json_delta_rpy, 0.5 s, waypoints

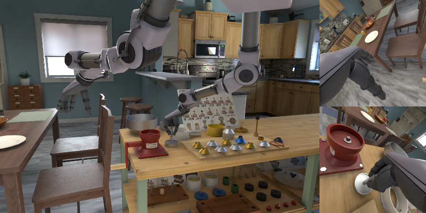R 409 -440 875, 0 0 -100, 100 0 0, 12, tips 15 32 124, 21 58 125, 5 60 125, -11 40 66, -27 38 60. L 641 -27 1046, 0 0 -100, -100 0 0, 96, tips 15 12 123, 26 -105 124, 5 -106 125, -16 -106 122, -40 -102 103. Base. Camera -76 605 1241, 46 -87 -19, -88 -47 0

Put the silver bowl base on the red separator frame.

{"right": {"grip": 0.00, "thumb": {"thumb_x": 1.9, "thumb_y": 20.3, "thumb_z": -6.8}, "index": {"index_x": -1.1, "index_y": -12.1, "index_z": -3.6}, "middle": {"middle_x": 0.0, "middle_y": -9.8, "middle_z": -3.2}, "ring": {"ring_x": 0.0, "ring_y": 0.0, "ring_z": -3.0}, "little": {"little_x": 0.0, "little_y": 0.0, "little_z": -3.0}}, "left": {"position": {"x": -0.1, "y": -0.1, "z": -0.1}}, "base": {"forward": 0.1, "left": -0.1, "turn_left": 0.0}}
